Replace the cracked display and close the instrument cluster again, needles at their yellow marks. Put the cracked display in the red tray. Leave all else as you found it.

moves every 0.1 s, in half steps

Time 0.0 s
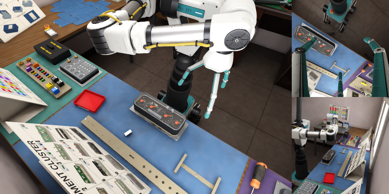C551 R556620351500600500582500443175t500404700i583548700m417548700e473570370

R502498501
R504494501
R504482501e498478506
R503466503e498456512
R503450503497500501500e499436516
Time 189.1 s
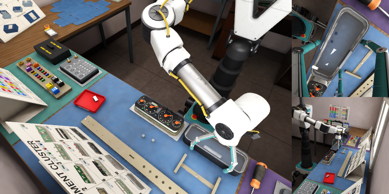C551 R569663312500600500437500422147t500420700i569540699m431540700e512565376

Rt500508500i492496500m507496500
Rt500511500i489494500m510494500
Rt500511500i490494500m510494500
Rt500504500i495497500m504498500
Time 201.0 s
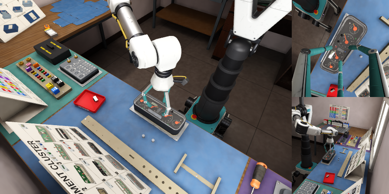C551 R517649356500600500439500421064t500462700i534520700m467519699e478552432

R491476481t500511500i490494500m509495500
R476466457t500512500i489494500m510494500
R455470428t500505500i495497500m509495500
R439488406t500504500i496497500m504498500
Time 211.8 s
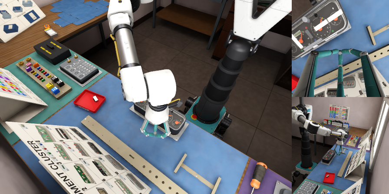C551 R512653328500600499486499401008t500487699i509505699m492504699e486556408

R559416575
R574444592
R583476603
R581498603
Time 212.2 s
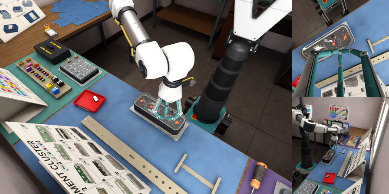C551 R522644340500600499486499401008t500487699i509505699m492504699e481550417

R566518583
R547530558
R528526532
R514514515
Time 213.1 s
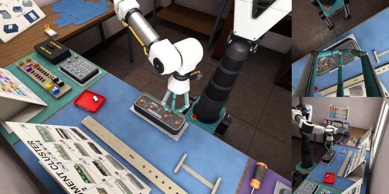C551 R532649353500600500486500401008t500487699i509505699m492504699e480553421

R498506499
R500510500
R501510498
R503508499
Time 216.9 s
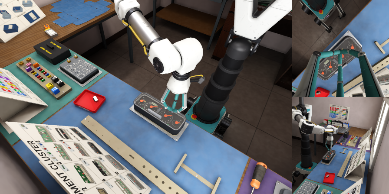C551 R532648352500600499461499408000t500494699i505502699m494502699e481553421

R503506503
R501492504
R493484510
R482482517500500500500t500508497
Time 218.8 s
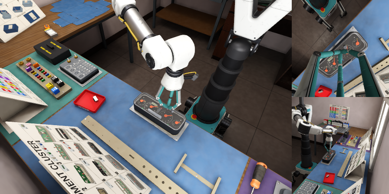C551 R527649357500600500461500408000t500494699i505502700m496502699e479552427

R501522503t500507498i490495496m509495498
R501512503t500508497i489494495m511495497
R501496503
R501488503t500509497i488494495
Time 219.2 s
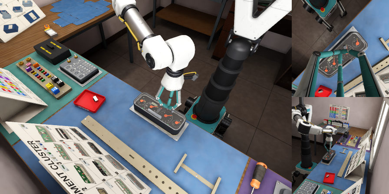C551 R527648357500600500461500408000t500494699i505502700m496502699e479552427

R503486503i487494495m512494496
Rt500509498i488494496m511494496
Rt500509497i487493495m513493495
Rt500510497i485492494m514492495
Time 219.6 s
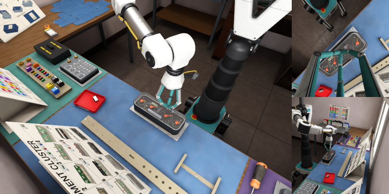C551 R527647357500600500461500408000t500495699i505502700m496502700e479552428

R502498501t500511496i484491493m516491493
R502492501
R500466500t500501498i494497496m506497496
R496432501t500483500i513508499m486508499
R482402503t500470501i526515500m473515500
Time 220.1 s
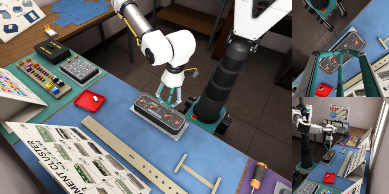C551 R526643357500600500461500408003t500490699i506503699m494503698e478550428

R472388504t500473501i526515501m474515501
R465394506
R465408506t500497500i504503500m496503500e493458536
R475440505e497470524
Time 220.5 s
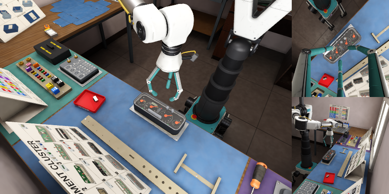C551 R521625358500600500461500408060t500463700i532518700m469518700e477542434

hold
hold
hold
hold
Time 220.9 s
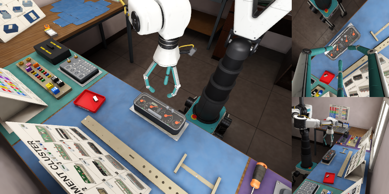C551 R519622358500600500461500408060t500463700i531518700m469518700e477539435

hold
hold
hold
hold
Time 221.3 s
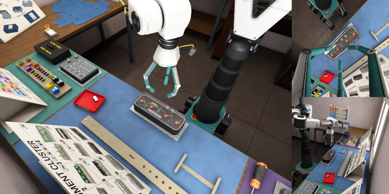C551 R519622358500600500461500408060t500463700i531518700m469518700e477539435

hold
hold
hold
hold
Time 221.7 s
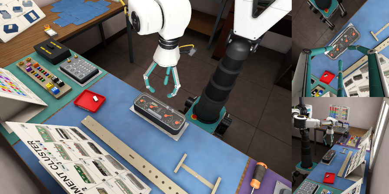C551 R519622358500600500461500408060t500463700i531518700m469518700e477539435

done
